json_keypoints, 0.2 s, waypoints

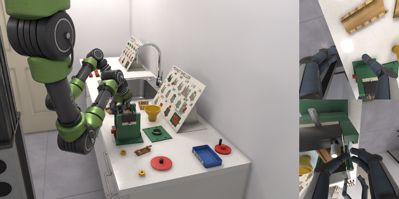R 362 229 143, -14 42 -90, -99 2 16, 4, tips 0 -10 144, 12 11 147, -12 11 147. L 363 452 150, 0 0 -100, 94 -35 0, 63, tips 0 41 145, 12 -40 147, -12 -39 147. Base. Camera 115 -904 709, 32 86 -39, 94 -33 3
{"right": {"points": [379.3, 178.9, 251.0, 373.9, 228.7, 141.4, 350.7, 229.1, 145.2], "thumb": [0.0, -10.0, 144.3], "index": [11.5, 10.7, 146.8], "middle": [-11.5, 10.8, 146.7]}, "left": {"points": [362.3, 452.2, 270.1, 401.4, 437.0, 150.2, 323.6, 466.4, 150.0], "thumb": [0.0, 40.7, 145.3], "index": [11.5, -39.7, 146.5], "middle": [-11.5, -39.5, 146.7]}, "base": [0.0, 0.0, 0.000]}

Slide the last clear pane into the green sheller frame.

{"right": {"points": [379.3, 179.1, 252.4, 378.7, 228.8, 141.9, 345.9, 229.3, 147.4], "thumb": [0.0, -15.5, 145.3], "index": [11.5, 15.3, 146.8], "middle": [-11.5, 15.4, 146.8]}, "left": {"points": [382.2, 442.6, 273.2, 421.2, 426.9, 153.3, 343.4, 457.1, 153.1], "thumb": [0.0, 40.4, 146.0], "index": [11.5, -40.1, 146.5], "middle": [-11.5, -39.9, 146.7]}, "base": [0.0, -0.1, 0.000]}
